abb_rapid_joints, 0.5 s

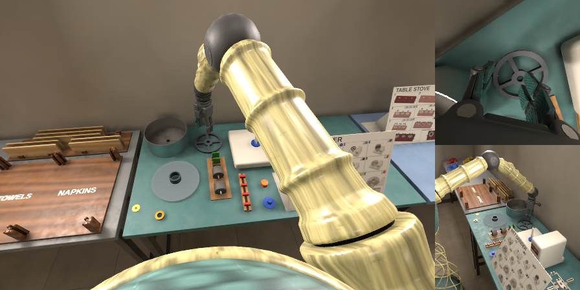R joints 111 -15 -1 64 12 -49 50, 913 -28 928, -4 3 -100, -70 -71 0, 58. Torso joints 766. Base. Camera 130 -8 1615, 69 -8 -72, -12 -99 0
MoveAbsJ [111.3,-14.9,-1.3,64.4,11.9,-48.6,50.1], vmax, fine, tool0;
g_MoveTo 58.4;
Set_torso [765.6];
Set_base [0.0,0.0,0.0];

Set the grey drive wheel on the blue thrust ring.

MoveAbsJ [108.9,-15.6,0.8,62.2,6.5,-46.1,56.2], vmax, fine, tool0;
Set_torso [764.5];
Set_base [0.2,0.0,0.0];
